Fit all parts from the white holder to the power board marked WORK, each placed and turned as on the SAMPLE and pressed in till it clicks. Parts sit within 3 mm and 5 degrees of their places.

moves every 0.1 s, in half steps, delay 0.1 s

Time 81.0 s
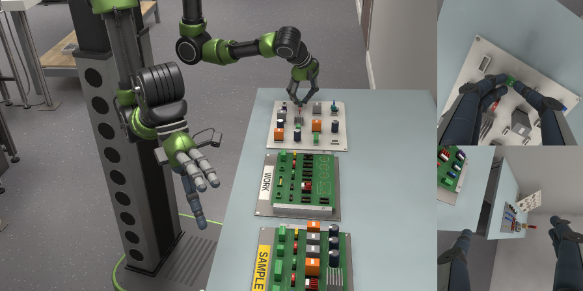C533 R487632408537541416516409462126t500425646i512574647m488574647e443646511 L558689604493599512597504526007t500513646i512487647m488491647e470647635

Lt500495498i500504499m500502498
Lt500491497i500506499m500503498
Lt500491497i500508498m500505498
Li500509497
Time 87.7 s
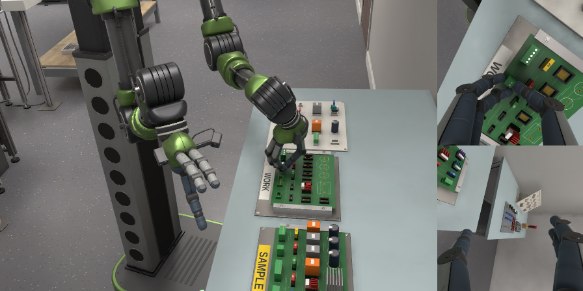C533 R487632408537541416516409462126t500425646i512574647m488574647e443646511 L532686509485598511594510532006t500513644i512482647m488498642e496631579

L499456506i500501500
L498436520498504500500
L501424539498508500500t500505501i500497500m500490502
L504440576494518499500t500506501i500496499m500486503
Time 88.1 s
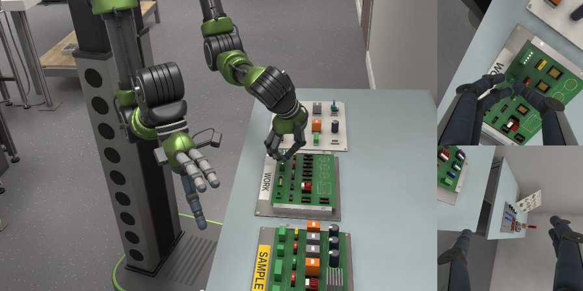C533 R487632408537541416516409462126t500425646i512574647m488574647e443646511 L532676511486598510595511530008t500514644i512482647m488495643e496632581

L508466609492526499500t500506501i500497499m500487503
L508496634492532499500t500504501m500491502
L508512642492534499500t500503501
L508520642490534498500
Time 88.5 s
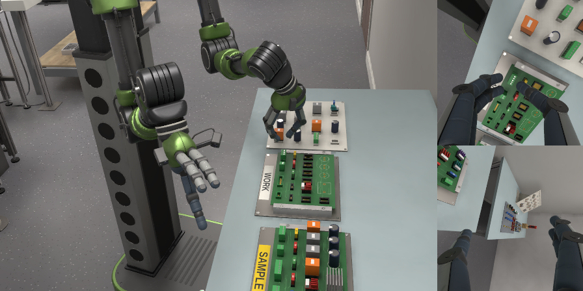C533 R487632408537541416516409462126t500425646i512574647m488574647e443646511 L534672528488599508598511516022t500520645i512480647m488482646e493640594

L509522640491534496500
L507522638491534496500
L507524636491534496500
L506528619492528499500
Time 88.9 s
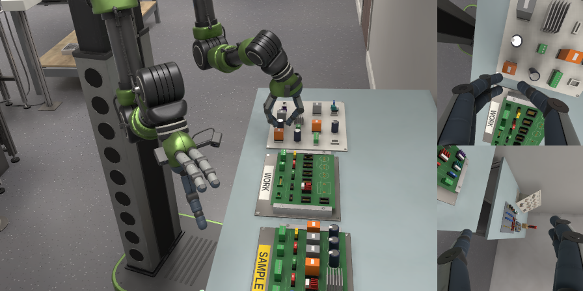C533 R487632408537541416516409462126t500425646i512574647m488574647e443646511 L536677554491599504599510492024t500521645i512480647m488481646e482648624

L505528594494522499500
L502524557496514499500
L501520527
hold
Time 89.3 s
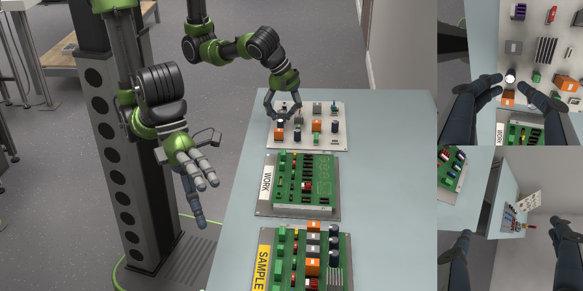C533 R487632408537541416516409463126t500425646i512574647m488574647e443646511 L537681567491600502598509482024t500521645i512479647m488481646e476648635

hold
hold
hold
L497510504
L498520502500498500500
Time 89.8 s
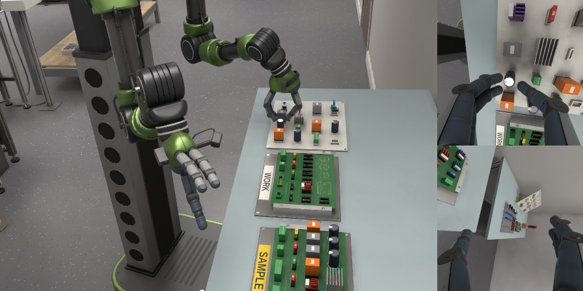C533 R487632408537541416516409462126t500425646i512574647m488574647e443646511 L537682567491600502598509481024t500521645i512479647m488481646e475648636

L498526502
L500522502
L500514502
L500510502
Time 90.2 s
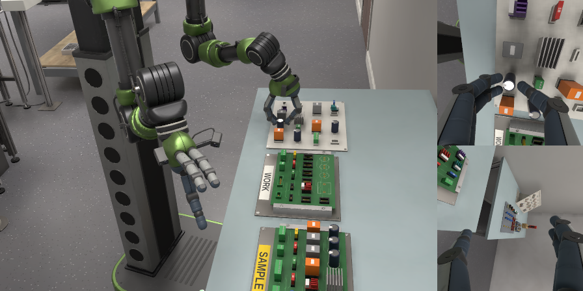C533 R487632408537541416516409462126t500425646i512574647m488574647e443646511 L537686567491600502598509482024t500521645i512479647m488481646e474648636

hold
hold
hold
Lt500495500i500505500m500504500
hold
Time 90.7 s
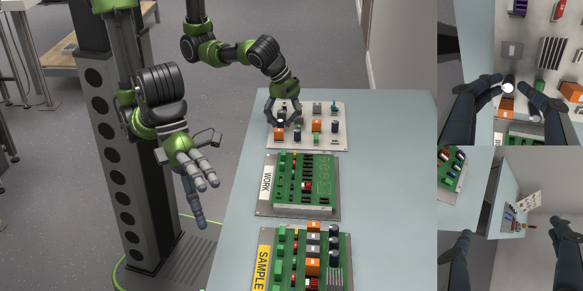C533 R487632408537541416516409462126t500425646i512574647m488574647e443646511 L537687567491600502598509482024t500521646i512480647m488481646e474647637

Lt500495500i500505500
Lt500495500i500505500m500504500
Lt500499500i500501500m500499500
Lt500496498i500503499m500502499
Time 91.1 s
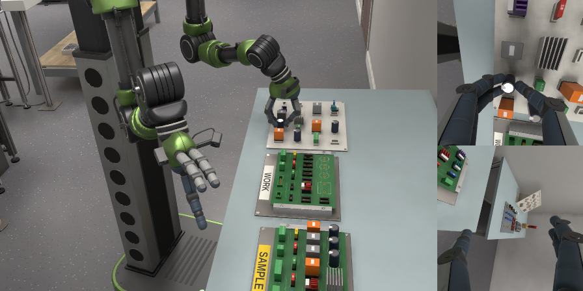C533 R487632408537541416516409462126t500425646i512574647m488574647e443646511 L537687567491600502598509482015t500516646i512484647m488484647e474647637

Lt500493497i500505498m500505498
Lt500491496i500507497m500507498
L498496502t500492497
L498490502i500507497
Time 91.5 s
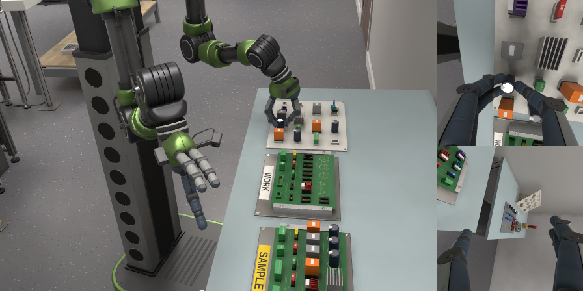C533 R487632408537541416516409462126t500425646i512574647m488574647e443646511 L537687567491600502598509482013t500515645i512484647m488485646e474647637

L498480502
L500470502i500507498
L505458493
L512444478
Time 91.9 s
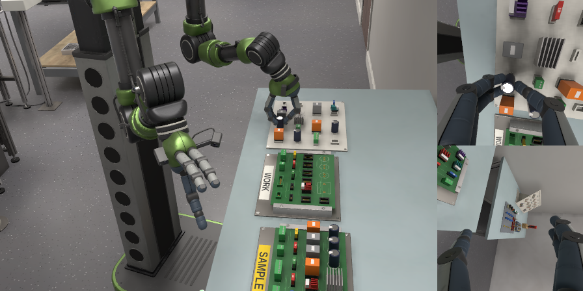C533 R487632408537541416516409462126t500425646i512574647m488574647e443646511 L537683567491600501598509482013t500515645i512484646m488485646e475648636

L527444452
L542458424
L555476402
L559488393
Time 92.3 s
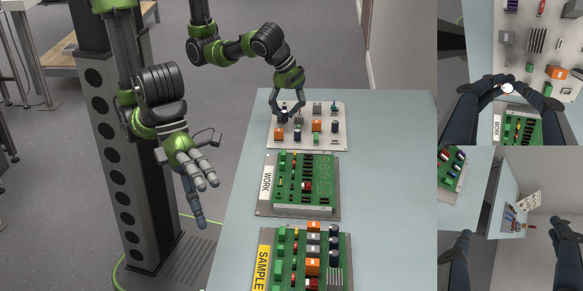C533 R487632408537541416516409462126t500425646i512574647m488574647e443646511 L541676560491600501598509482013t500515645i512484647m488485646e481648628

L561494391
L559496391
L559498393
L559502393
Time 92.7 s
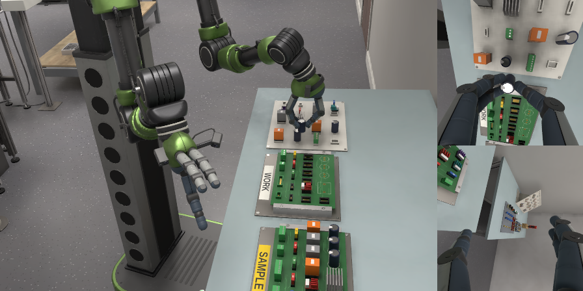C533 R487632408537541416516409462126t500425646i512574647m488574647e443646511 L552675538491600502598509482013t500515645i512484647m488485646e495643606

L554510404
L542522424
L527528452
L512526478
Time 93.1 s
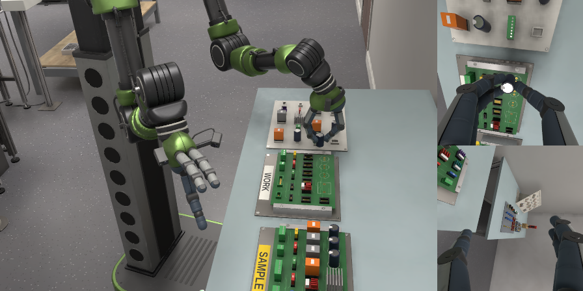C533 R487632408537541416516409462126t500425646i512574647m488574647e443646511 L560676523491600502598510482013t500515645i512484647m488485646e502638595

L503516494498502500500
hold
L499502504
hold
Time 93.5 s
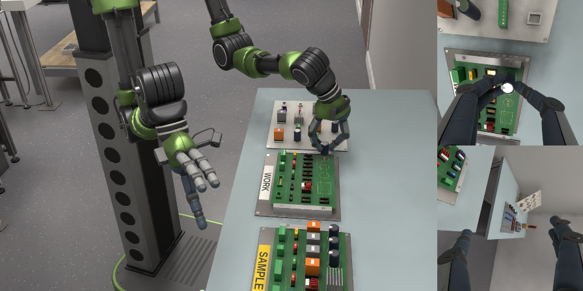C533 R487632408537541416516409462126t500425646i512574647m488574647e443646511 L562680519491600502598509482013t500515645i512484647m488485646e503637593

hold
hold
L500506502500496500500t500491497i500509497m500508497
L502512502500494502500t500484493i500514494m500513495
L502514502t500481491i500517493m500516494
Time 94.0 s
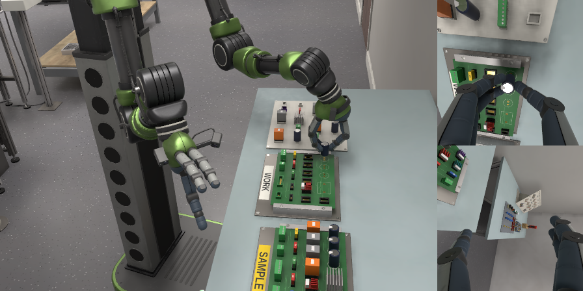C533 R487632408537541416516409462126t500425646i512574647m488574647e443646511 L562680520491600502598509482013t500515645i512485647m488485646e503637593

L500508502t500481491
L500504502m500515494
hold
hold
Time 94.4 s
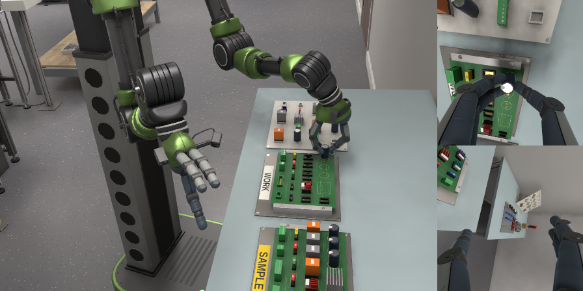C533 R487632408537541416516409462126t500425646i512574647m488574647e443646511 L563682519490599502598510484011t500514644i512485646m488487646e504637593

hold
L498500502502498500500
L498502502502496498500
L498504502
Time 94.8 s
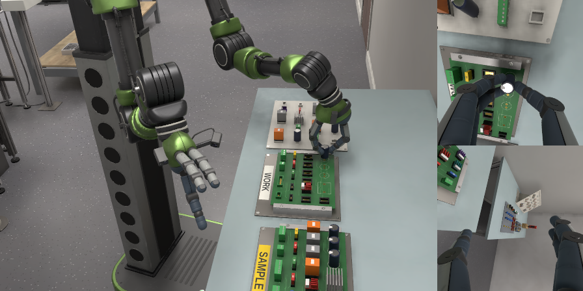C533 R487632408537541416516409462126t500425646i512574647m488574647e443646511 L562683519490599502598510485011t500514644i512485646m488486646e504637593

L498508502
L497512504
L497518506
L497526506
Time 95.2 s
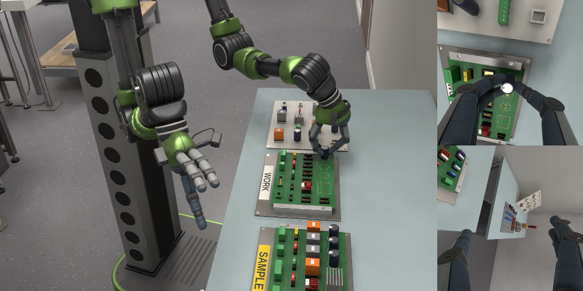C533 R486632408537541416516409462126t500425646i512574647m488574647e443646511 L562683519491600502599510486011t500514644i512485646m488486646e503637592

L497532508
L497530508
hold
L495524507
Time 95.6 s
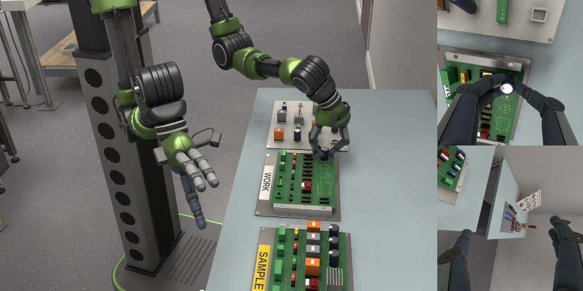C533 R486632408537541416516409462126t500425646i512574647m488574647e443646511 L562685519491600502599509486011t500513644i512485646m488486645e503637593

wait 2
L495508505
L497496504
L497492504
L497492504
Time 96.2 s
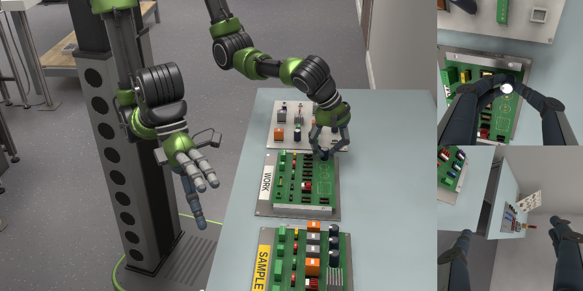C533 R487632408537541416516409462126t500425646i512574647m488574647e443646511 L563685519490600502599510486011t500513644i512485646m488486646e504637592

hold
hold
hold
hold
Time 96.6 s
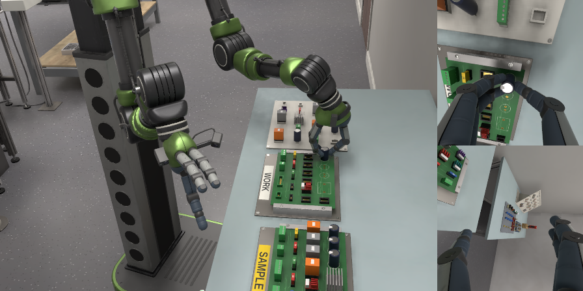C533 R487632408537541416516409462126t500425646i512574647m488574647e443646511 L562684519490600502599510486011t500514644i512485646m488486646e503637593

hold
L500500502
L498504502t500485494i500512496m500510496
Lt500495498i500504499m500504499
L497502504t500501500i500499500m500499500
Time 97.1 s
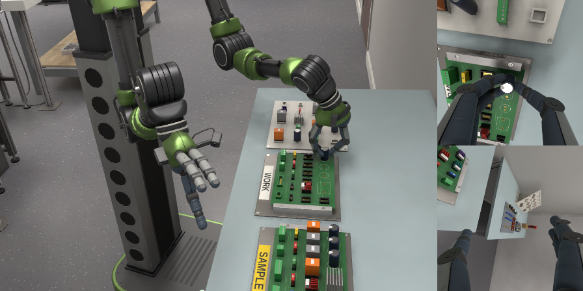C533 R487632408537541416516409462126t500425646i512574647m488574647e443646511 L562684519491600502599510486011t500514644i512485646m488486646e503637593

Lt500502500i500498500m500498500
L497500504
L497494504
L497482504
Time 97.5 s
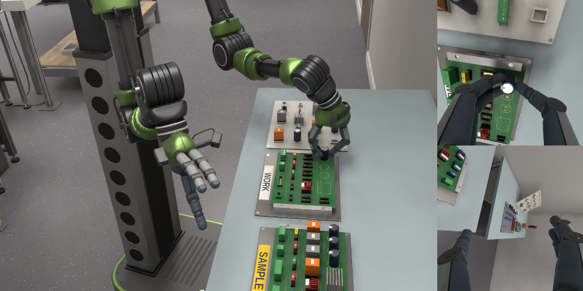C533 R487632408537541416516409462126t500425646i512574647m488574647e443646511 L562685519490600502599510486017t500517644i512482647m488484646e503637593

L497470504
L497456506
L490438519
L481430537t500501500i500498500m500498500
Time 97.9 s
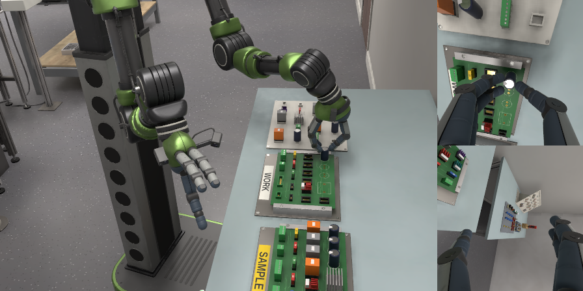C533 R487632408537541416516409462126t500425646i512574647m488574647e443646511 L562679520490600502598510486017t500517644i512482647m488484646e503637593

L466452571500502500500t500503500m500497500
L453486601500504500500t500504501
L445518620500506500500i500499500
L443536622498504500500t500502501m500499501
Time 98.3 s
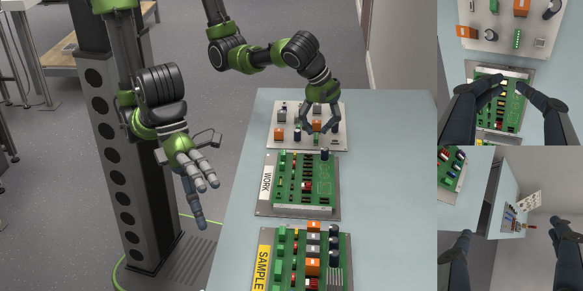C533 R487632408537541416516409462126t500425646i512574647m488574647e443646511 L556673532491600502598509484022t500519645i512481647m488481646e499641600

L450544605498504500500
L461544580
L477534549
L490522523
